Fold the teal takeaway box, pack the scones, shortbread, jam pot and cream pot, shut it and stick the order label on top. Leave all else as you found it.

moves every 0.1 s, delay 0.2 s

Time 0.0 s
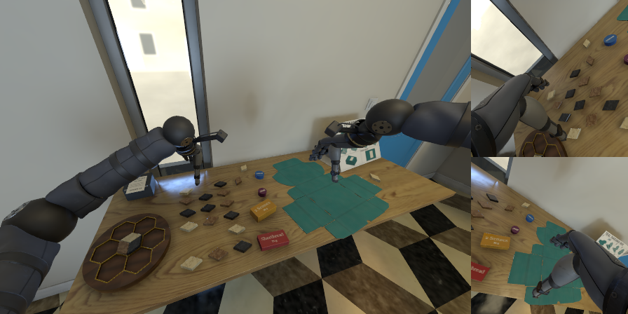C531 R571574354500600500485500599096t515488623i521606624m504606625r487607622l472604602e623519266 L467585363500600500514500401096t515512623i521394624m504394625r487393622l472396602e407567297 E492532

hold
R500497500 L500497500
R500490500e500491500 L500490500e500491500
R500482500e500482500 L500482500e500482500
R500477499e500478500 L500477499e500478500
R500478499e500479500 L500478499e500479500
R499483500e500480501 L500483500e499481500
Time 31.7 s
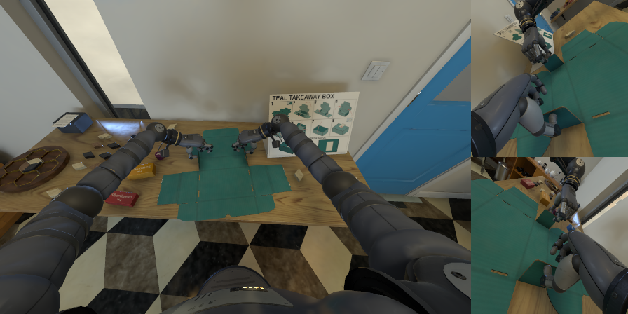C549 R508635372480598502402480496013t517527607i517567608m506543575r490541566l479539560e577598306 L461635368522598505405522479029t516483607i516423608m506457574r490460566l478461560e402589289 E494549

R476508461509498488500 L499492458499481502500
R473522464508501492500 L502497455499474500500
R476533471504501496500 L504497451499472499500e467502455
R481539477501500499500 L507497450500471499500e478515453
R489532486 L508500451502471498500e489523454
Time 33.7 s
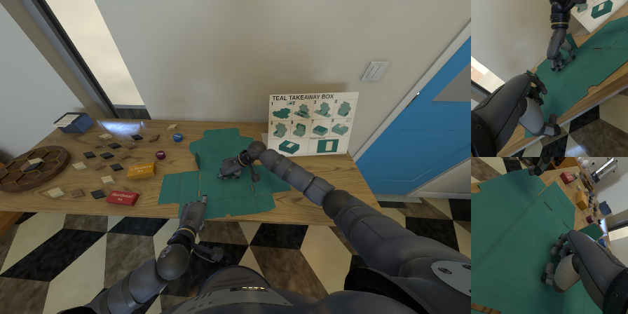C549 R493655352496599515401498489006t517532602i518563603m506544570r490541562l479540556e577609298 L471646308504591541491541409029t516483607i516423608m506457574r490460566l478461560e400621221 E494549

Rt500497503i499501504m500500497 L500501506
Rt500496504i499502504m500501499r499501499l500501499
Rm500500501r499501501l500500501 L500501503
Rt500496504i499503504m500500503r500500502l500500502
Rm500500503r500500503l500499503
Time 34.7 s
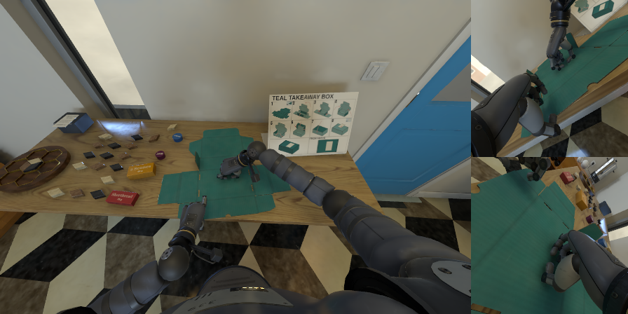C549 R493655352496599514401498489006t517532602i518563603m506544571r490541563l479540557e577609298 L470652309505588546491547412029t516483607i516423608m506457574r490460566l478461560e400620218 E494549

L500507510502500500500
Rm500500499r500500499l500500499 L500500510
L500495507
L500493504499500500500
L499491504498500500500
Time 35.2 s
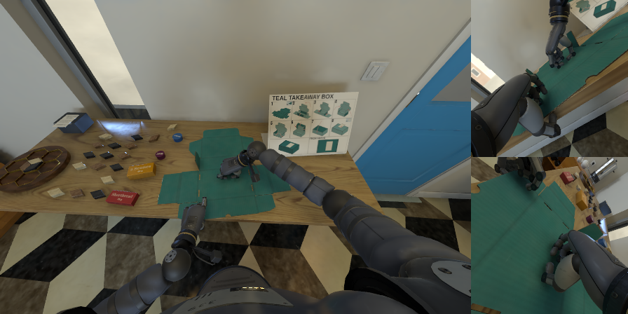C549 R493655351496599514401498489006t517532602i518563603m506544571r490541564l479540557e577609298 L470654311505586550491550414029t517484607i516423608m506457574r490460566l478461560e401621217 E494549

L499490506498500500500t499499499e495499510
L500486510497500500500
L499481515497500501500
L498475519497498501500t498497499
L497473524496496500500t498497498
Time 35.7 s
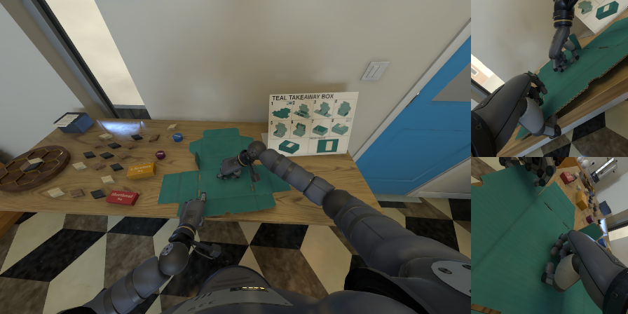C549 R493654352497599515401498489006t517532602i518563603m506543571r490541563l479540557e577609299 L470648313505588547491547412030t517485607i516423608m506457574r490460566l478461560e399621221 E494549

L496476531494494500500
L495483536492493501500e514506541
L495492539490493501500t498498499e516504543
L494501539490492500500e518504538
L494509537494492500500e518504528
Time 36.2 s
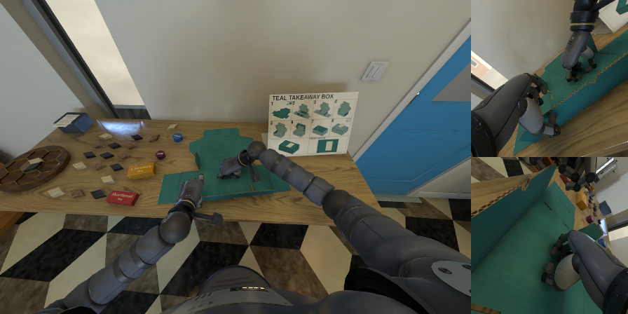C549 R493655352497599515401498489006t517532602i518563603m506543571r490541563l479540557e577609299 L467637326500592538500538408028t516483607i516423608m506457574r490460566l478461560e404624237 E494549

L495515534496493500500e515503520
L495519529495496499500e511500517
L497517523495498499500t500499499e506499514
L498511514497499500500e503499508
Rt501496504i499502504 L498510509t501500500
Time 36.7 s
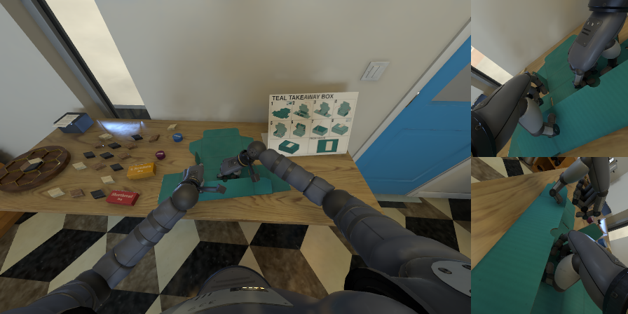C549 R493655352497599515401498489006t517532602i518563603m506543571r490541563l479540557e577609299 L465642342498596527510527404028t515482606i516423608m506457574r490460566l478461560e412625251 E494549

Rm500500499r500500499
Rl500500499
L498510508499500500500t502500500
Ri499503504 L498514512498501500500
Rt501495503m500500501r500500501l501500501 L499511509499502501500
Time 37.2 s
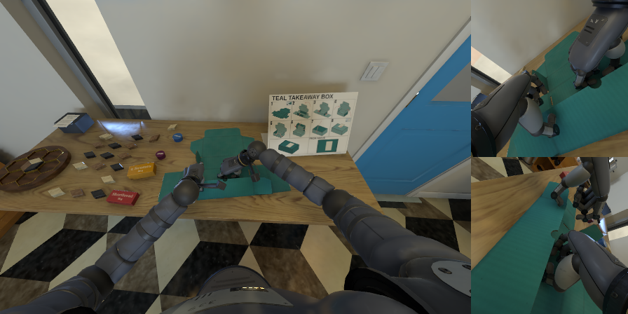C549 R493655352497599515401498490006t516533603i518563603m506544570r490541562l478540556e576609299 L465643343498597525511525404028t515483606i516423608m506457574r490460566l478461560e412625254 E494549

L500497496505502501500t502500500
Rm500500502 L502488483507504500500t502500500
Rt501496504r500500501l500500501 L506488476504510497500
Rt501497504i499502504m499500500 L505495476500516496500
Rt501498504m500500498r500500499l500500499 L495504480497518495500
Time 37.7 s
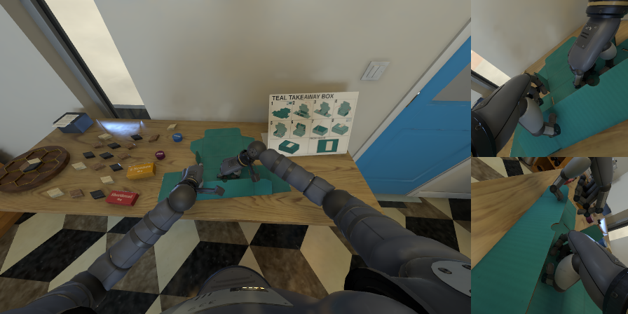C549 R493654351496599514401498489006t516532602i518563603m506543571r490541563l479540557e577609298 L466639338500596530505529405028t517483606i516423608m506457574r490460566l478461560e410624250 E494549

Rm500500497r500500497l500501498 L481509485495517494500
Rt501497503 L467511488495514494500e447461480
Rt501496504 L463510493497513496500t499500500e450456484
Ri499503505m500500501r500500501 L470507501498516498500
Rt501496504l501499501 L482503510499519500500
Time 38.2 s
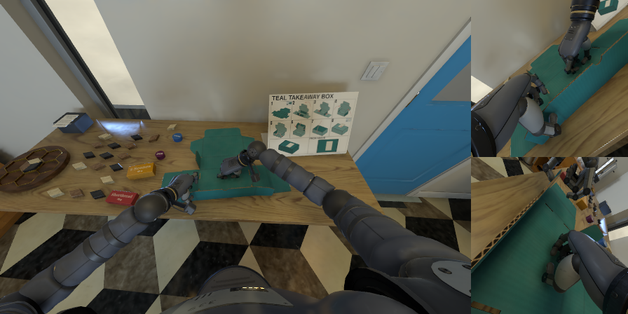C549 R493654352496599515401498489006t516532602i518563603m506543569r490541561l478540556e577609298 L457641328516596522479525406028t517483607i516423608m506457574r490460566l478461560e389612240 E494549

Rm500500502 L493500517500521502500t499500500
Rr500500501 L502499520501523503500
Rt501495504m500500502r500500502l500500501 L508498519502523504500
L513497517503523503500t498500500
Rl500500501 L518498514503523503500
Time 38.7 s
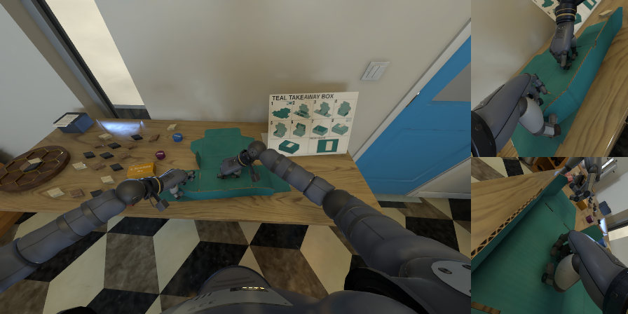C549 R493654352496599515401498489006t516532602i518563603m506543571r490540563l479539557e577609298 L452642333520597515445524420029t517484607i516423608m506457574r490460566l478461560e375594247 E494549

L521498512502523502500
Rm500500501 L523498509502524501500
Rl500500501 L525498505503524499500t500499499
Rr500500501 L527498500503523496500
L527499496503521493500
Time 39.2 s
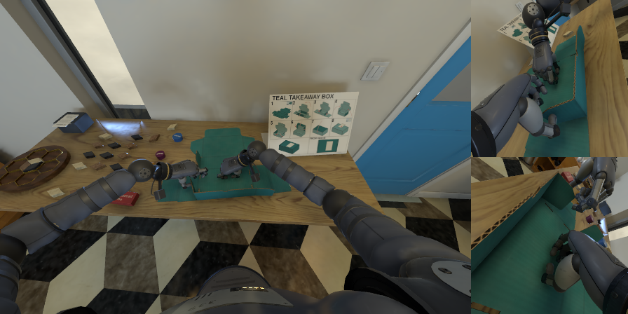C549 R493654352497599515401498489006t516532602i518562603m506543572r490541564l479539558e577609298 L463640338523597512415525453029t515484607i516423608m506457574r490460566l478461560e379591262 E494549

L526500493503521491500
L523501489502519490500
L519502488501516492500t501500500
L514503488500513496500
L511505488499510499500
